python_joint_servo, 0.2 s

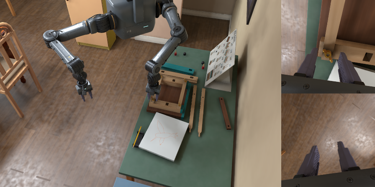R joints 105 94 -113 115 -80 -4 -71, 334 -501 172, 5 3 -100, 2 -100 -3, 42. L joints 90 -9 -112 65 -70 10 123, 491 -80 114, -1 -1 -100, 67 74 -1, 46. Torso joints 422. Base. Camera 1491 -615 1464, -60 26 -75, 43 90 -2
right.servo_j([1.824, 1.641, -1.964, 2.001, -1.390, -0.065, -1.235])
right.gripper.move(0.042)
left.servo_j([1.568, -0.160, -1.958, 1.130, -1.213, 0.169, 2.154])
left.gripper.move(0.046)
torso.move(0.422)
base.move(0.000, 0.000, 0.000)

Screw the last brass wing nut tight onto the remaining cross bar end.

left.gripper.move(0.006)
